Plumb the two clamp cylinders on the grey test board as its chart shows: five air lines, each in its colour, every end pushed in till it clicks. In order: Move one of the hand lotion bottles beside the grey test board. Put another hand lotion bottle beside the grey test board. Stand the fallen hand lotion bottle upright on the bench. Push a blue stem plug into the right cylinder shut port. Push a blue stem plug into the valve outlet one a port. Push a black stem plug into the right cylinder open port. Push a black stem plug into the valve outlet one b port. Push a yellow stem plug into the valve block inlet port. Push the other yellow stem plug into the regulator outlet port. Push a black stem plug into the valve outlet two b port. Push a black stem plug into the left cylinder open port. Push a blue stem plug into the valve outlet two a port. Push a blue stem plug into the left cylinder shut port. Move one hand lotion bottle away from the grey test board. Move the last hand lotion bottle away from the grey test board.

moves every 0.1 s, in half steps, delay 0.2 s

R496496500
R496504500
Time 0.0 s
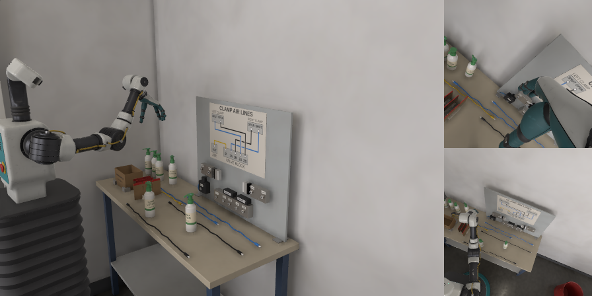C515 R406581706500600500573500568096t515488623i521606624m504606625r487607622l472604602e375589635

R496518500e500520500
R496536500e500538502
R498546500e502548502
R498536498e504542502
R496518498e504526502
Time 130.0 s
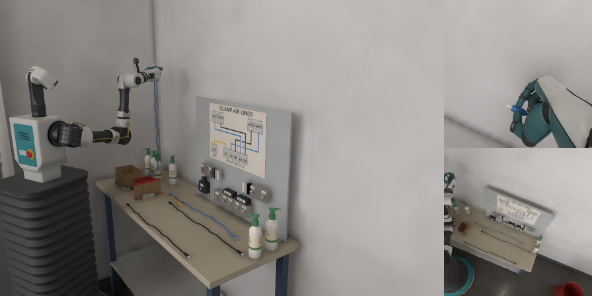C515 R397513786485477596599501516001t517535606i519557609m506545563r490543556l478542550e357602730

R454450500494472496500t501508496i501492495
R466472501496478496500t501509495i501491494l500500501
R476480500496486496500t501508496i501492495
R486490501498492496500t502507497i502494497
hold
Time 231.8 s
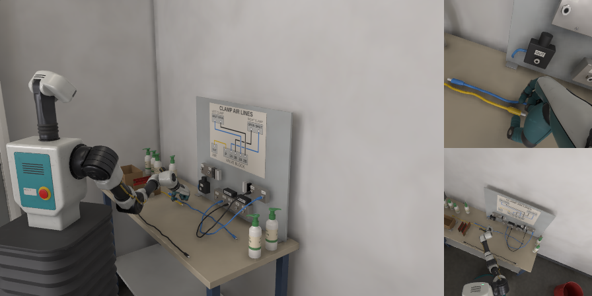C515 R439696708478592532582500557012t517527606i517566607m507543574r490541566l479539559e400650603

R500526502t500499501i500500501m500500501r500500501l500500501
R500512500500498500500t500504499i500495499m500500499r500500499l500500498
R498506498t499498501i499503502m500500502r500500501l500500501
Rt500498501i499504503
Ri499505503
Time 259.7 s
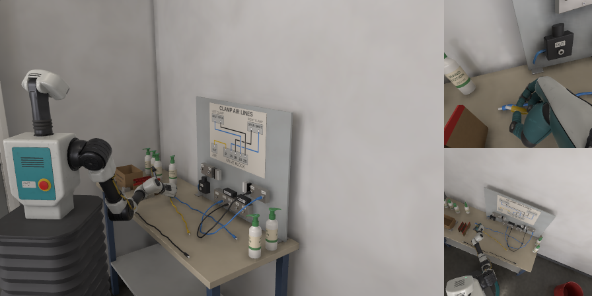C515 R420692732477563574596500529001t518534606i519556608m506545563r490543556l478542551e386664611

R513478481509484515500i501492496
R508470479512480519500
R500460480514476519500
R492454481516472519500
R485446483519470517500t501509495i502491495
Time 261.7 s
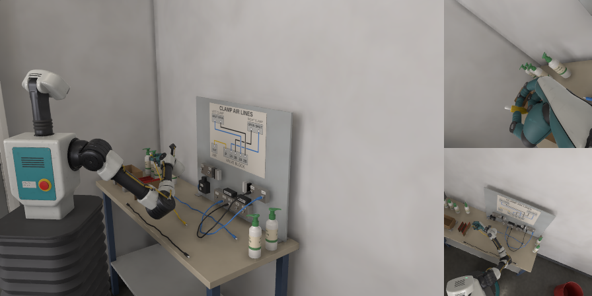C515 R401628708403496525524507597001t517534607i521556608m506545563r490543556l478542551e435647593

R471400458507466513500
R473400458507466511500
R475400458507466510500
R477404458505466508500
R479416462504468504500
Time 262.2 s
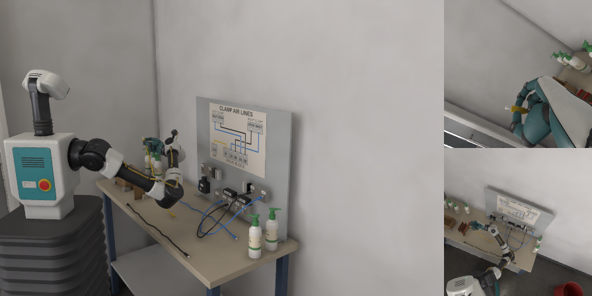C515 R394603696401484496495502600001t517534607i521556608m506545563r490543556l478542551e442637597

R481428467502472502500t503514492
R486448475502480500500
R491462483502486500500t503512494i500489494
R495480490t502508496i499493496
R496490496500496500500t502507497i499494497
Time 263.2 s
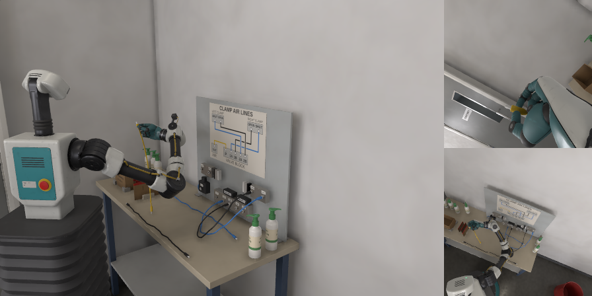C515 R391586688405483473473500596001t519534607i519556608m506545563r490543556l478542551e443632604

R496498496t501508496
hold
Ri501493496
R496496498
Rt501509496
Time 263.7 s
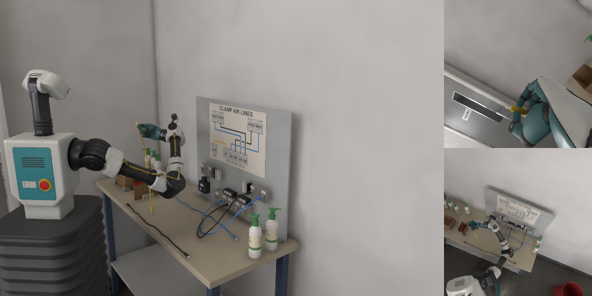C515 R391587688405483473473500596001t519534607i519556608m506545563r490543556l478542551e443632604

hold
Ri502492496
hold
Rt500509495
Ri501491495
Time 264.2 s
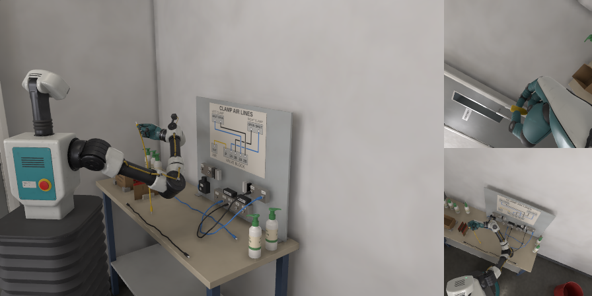C515 R391587688405483473473500596001t519534607i520556608m506545563r490543556l478542551e443632604

hold
hold
hold
B504503497
B511508490
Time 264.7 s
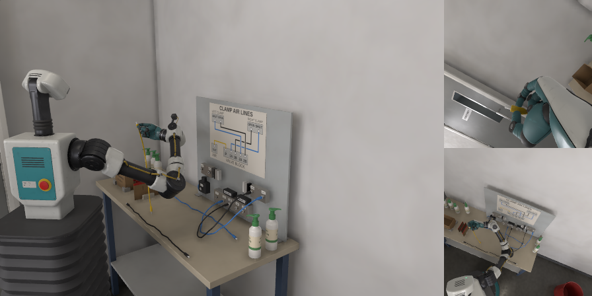C515 R391587688405483473473500596001t518534607i520556608m506545563r490543556l478542551e443632604

B519515481
B528522472
B536527465
B542532460
B546534457
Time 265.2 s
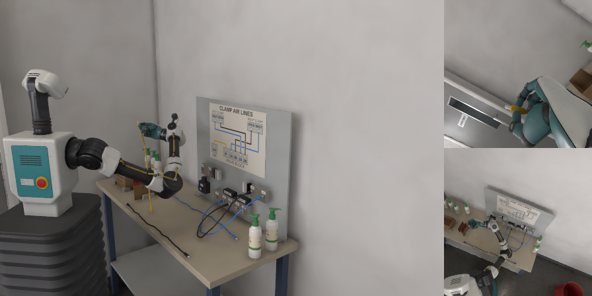C515 R392586694403483481481500598001t518534607i520556608m506545563r490543556l478542551e437632608

B548536454
B549535453
B546534455
B543531458
B538528463
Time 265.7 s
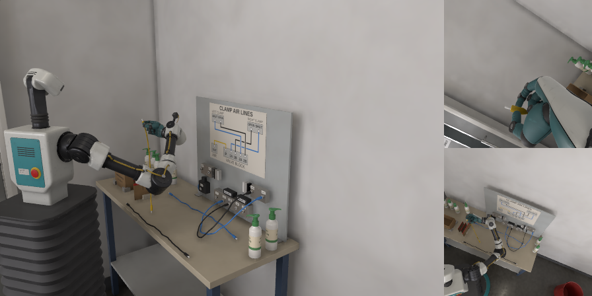C515 R395587710402483497497500600001t518534607i520556608m506545563r490543556l478542551e426632616

B531524470
B522517478
B514511486
hold
hold
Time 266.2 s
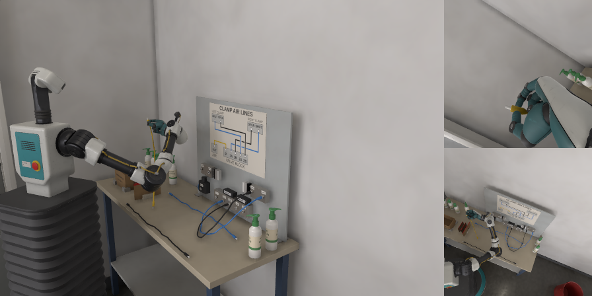C515 R399587719402483507507500600001t518534607i520556608m506545563r490543556l478542551e420631621

hold
hold
hold
hold
hold
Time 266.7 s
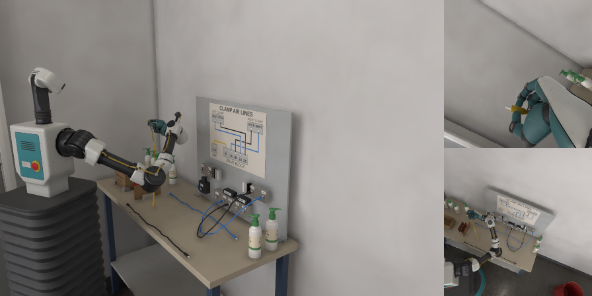C515 R399586718402483507507500600001t518534607i520556608m506545563r490543556l478542551e420632622

hold
hold
R515504481498500500500
R535512461496498500500
R558516441
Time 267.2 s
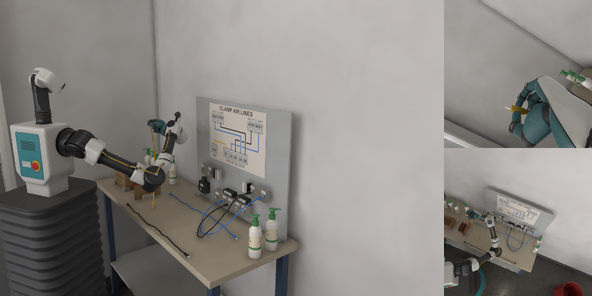C515 R400587718402483507507500600001t518534607i520556608m506545563r490543556l478542551e420631621

R571512428t502510495
R578504424t502511495i501490494
R582500425502500500500t502512494i501489493
R584510439502502500500t502513493i501488492
R583528457498504498500t502514492i500487491
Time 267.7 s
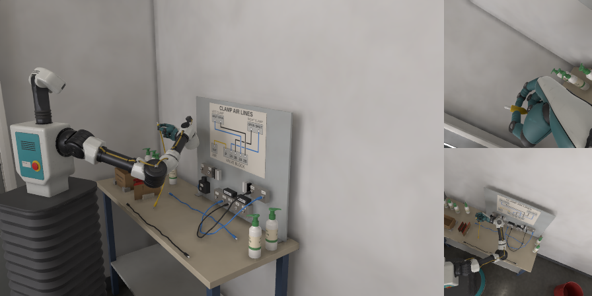C515 R418590701402483507507502600001t519534607i521556608m506545563r490543556l478542551e426617604

R561548487486508499500i502488492
R535558513472510500500
R514558529464514501500
R504552530462516501500
R498546528464518499500
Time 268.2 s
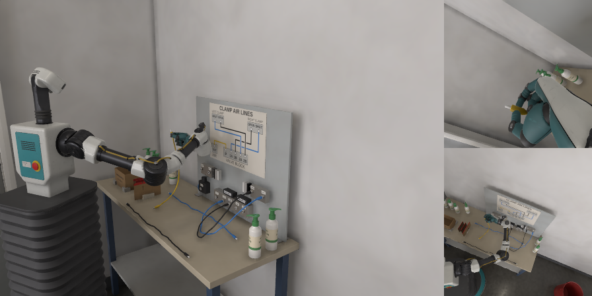C515 R433602699403485517515517597001t519535606i519556608m506545563r490543556l478542551e426616603

R498544526466522499500
R498544526468524499500
R494544527468526497500
R492546527468526497500
R492550527468526497500
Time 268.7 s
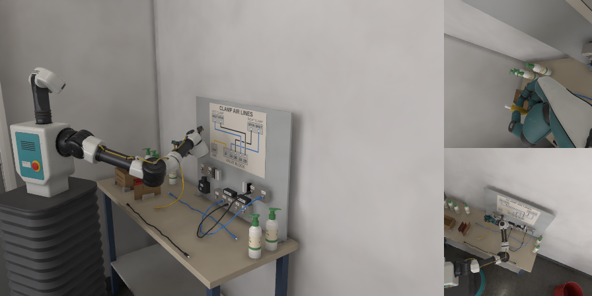C515 R433615706408493538532544584001t519535606i519556608m506545563r490543556l478542551e425615599

R494556525469528494500
R498560522471528494500
R503562518471528494500
R511562515471530494500
R521560512473532492500
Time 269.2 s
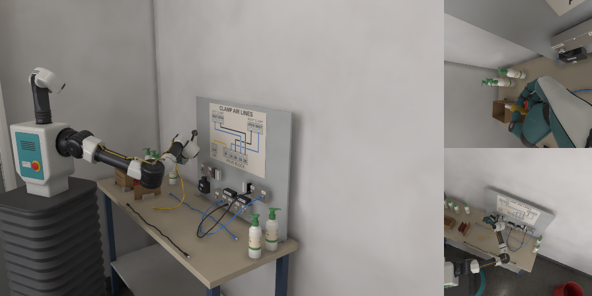C515 R433630713419510558551562560001t519535606i519556608m506545563r490543556l478542551e424618596

R525560510473532494500
R531558508476532496500
R532554503476534496500t500513493i502487492
R538550499477534494500
R540546497477536494500
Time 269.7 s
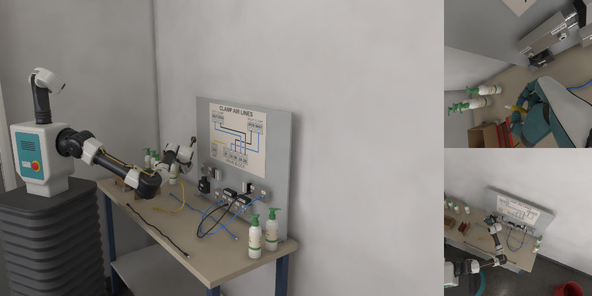C515 R441647715439528574566570529001t519535606i519556608m506545563r490543556l478542551e418631600

R544544493479536494500
R545542490481536493500
R549540486481536493500
R551538482481536491500
R550538478481536489500
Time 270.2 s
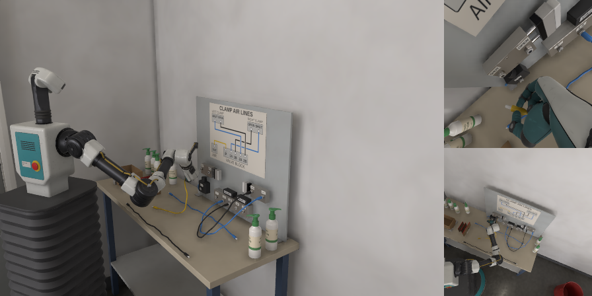C515 R454659714465544583573568495001t518535606i519556608m506545563r490543556l478542551e412643607

R550538474479534490500
R548538470479534490500
R546536466477534488500
R543536463475532488500
R539536461473530488500
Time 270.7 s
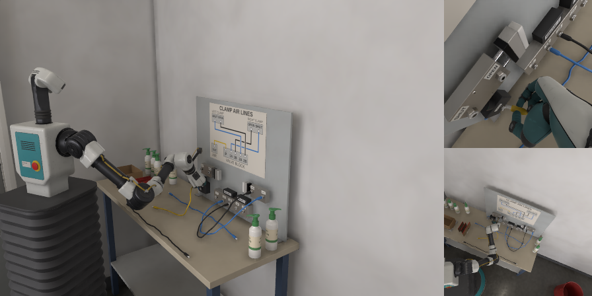C515 R468670707494560580572558462001t518535606i519556608m506545563r490543556l478542551e406650615

R535536459473528488500
R531536457471528488500
R527534456469526488500
R523532456467522491500
R517528461469518492500
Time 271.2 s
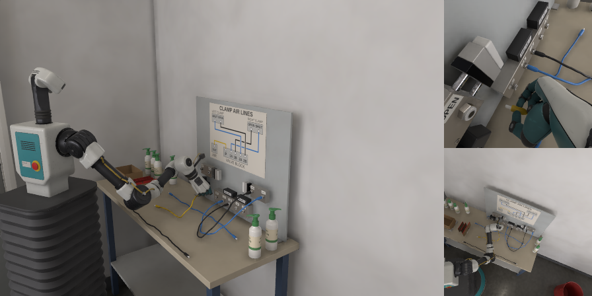C515 R478680696519577562564538433001t518535606i519556608m506545563r490543556l478542551e401654624

R511522467471514492500
R504514476477510494500
R501508484484506497500t500512494i502489494
R499502490t500508496i501493496
R500498496496502498500t500507497i500494497
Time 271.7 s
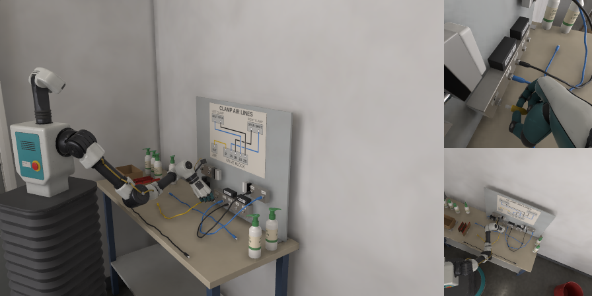C515 R482686687528587541558519421001t518535606i520556608m506545563r490543556l478542551e398655630

R498496498
R496496500500500500500
hold
hold
hold
hold
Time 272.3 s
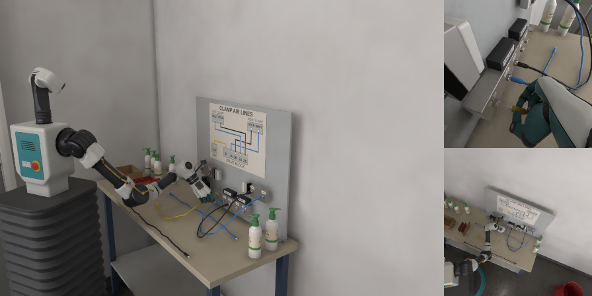C515 R482686687529587540557517420001t517534607i519556608m506545563r490543556l478542551e398655631

hold
hold
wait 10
R506498504
R513500509
R513500511
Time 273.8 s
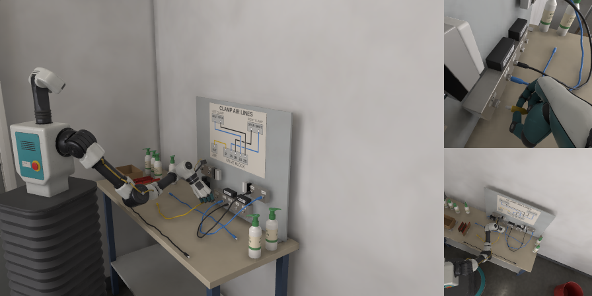C515 R482686687529587540557517420001t517534607i519556608m506545563r490543556l478542551e398655631

R509498507
R504494504
hold
R500494500502500498500t503508496i502492496
R500494500t503509496
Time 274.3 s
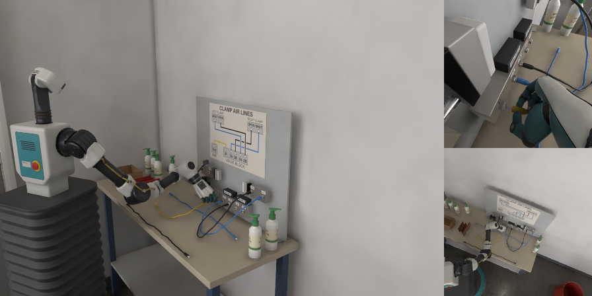C515 R485687689529587540557517420001t517534607i519556608m506545563r490543556l478542551e399653634

R502494502t503510495i502491495
Rt503511494i501490494
hold
R500494500t503513493i502489493
Rt503514492i503488493
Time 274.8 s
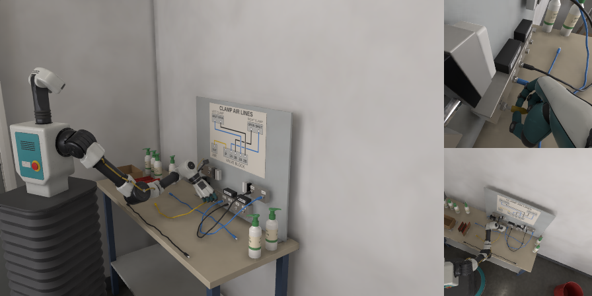C515 R485686689529587540558518420001t518534607i519556608m506545563r490543556l478542551e399653635

hold
hold
hold
R500494502500510500500t504520488i504483489
R500494504500518500500t504521487i504482488
R502492506500518500500i504482487
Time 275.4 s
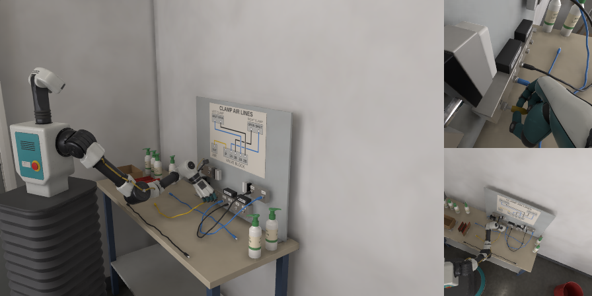C515 R485686689529587540558518420001t517534607i519556608m506545563r490543556l478542551e399653635

R506494506500512500500
R511494507500512498500
R511492507500514498500
R511492507500516498500i504481487
R513494509500516500500
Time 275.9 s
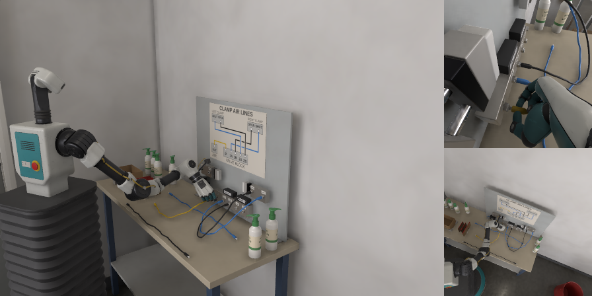C515 R486686691534587536547517413001t516535606i519556608m506545563r490543556l478542551e398651642

R513494511500516498500
R513494511500514498500
R511494509t507521486
R511494507t505521487
hold
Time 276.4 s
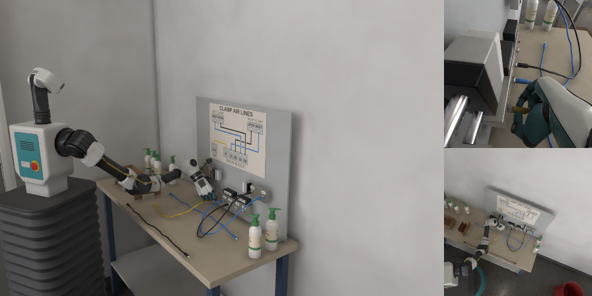C515 R487686692539587531536516408001t515535606i519556608m506545563r490543556l478542551e399647649

R511496507
hold
hold
hold
R500494500t507519489i504482488
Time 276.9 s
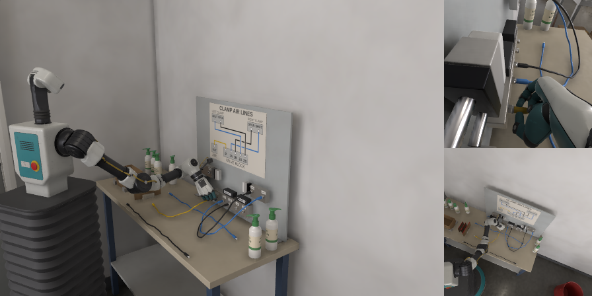C515 R488686692539587531536516408000t512536606i519556608m506545563r490543556l478542551e399647649

R494494496t507517490i504483489
R492496497t507517491i504484490
Rt506516491i503485491
Rt505511495i502491494m500499503r500499502l500499501
Rt504501499i500502498m500498507r500499503l501499503
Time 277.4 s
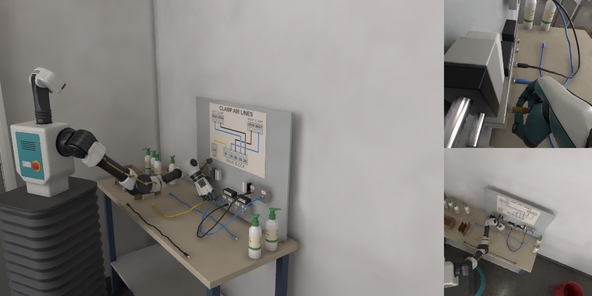C515 R488686692539587531536517408000t514535607i519556608m506545563r490543556l478542551e398648647

Rt503493501i498510500m500499507r500498508l501497506
Rt502492501i498511500m500500506r500499505l501498507
Rt502491501i499510500m500501504
Rt501497499i500503500m500500504r500500502l500500502
Rl500500501
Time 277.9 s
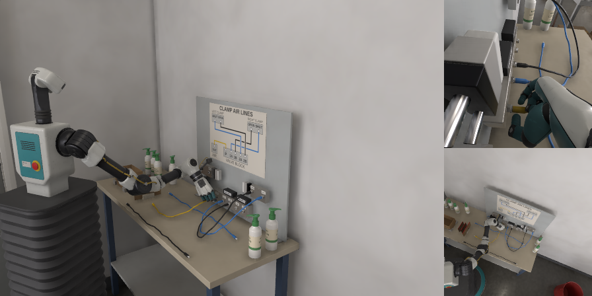C515 R487686692539587531536517408013t517527608i517567607m506544572r490541563l479539558e398648648

R496492496r500500502
R494484494r500500502
R487472491
R483462487r500499501
R479458484
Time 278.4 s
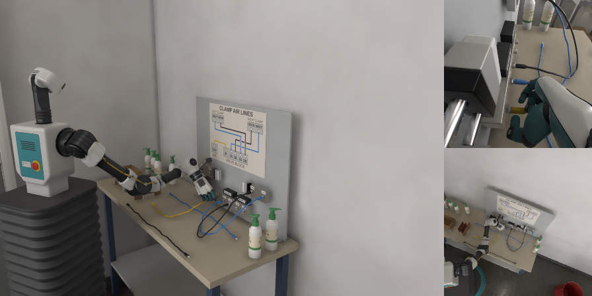C515 R486684691539587531536517408014t518527606i518567608m506543574r490541566l479539559e398649646

R485468487
hold
hold
hold
hold
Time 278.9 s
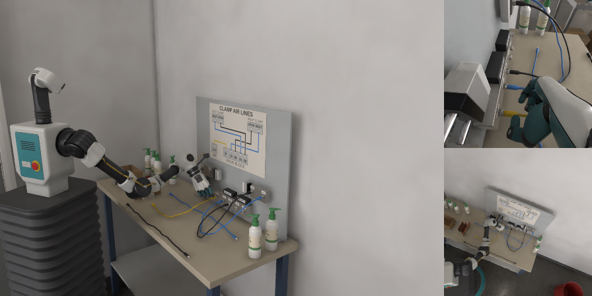C515 R484679688539587531536517408014t518527606i518567608m506543574r490540566l479539559e398650643

hold
hold
R498494498
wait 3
R488484497500494500500
R475474494500488498500
R466478497500478498500
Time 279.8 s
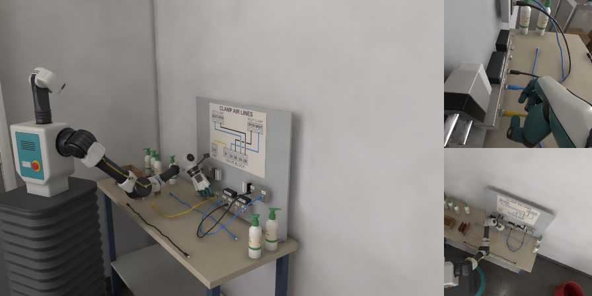C515 R483678689539587531537517408014t518527606i518567608m506543574r490540566l479539559e399651642

R462490501500470496500
R460500505500464496500
R456506507500462496500
R455508510498460496500
R453510510498460494500
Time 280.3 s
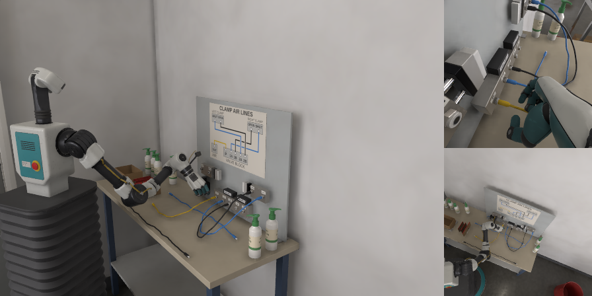C515 R474676689532586540559515421014t518527606i518567608m506543574r490540566l479539559e395657631

R449510510500460494500
R445510510500460496500
R441510511500460496500
R437512511500460494500
R431514511500460494500
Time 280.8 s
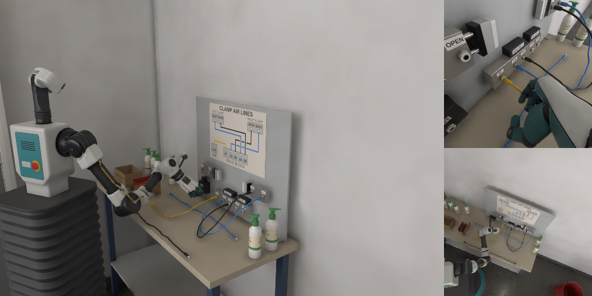C515 R461679692520585548584511446014t518527606i518567608m506543574r490540566l479539559e389663619

R425514514502460496500
R419516514502460496500
R415520515504460496500
R409522515504460496500
R407520517504460496500
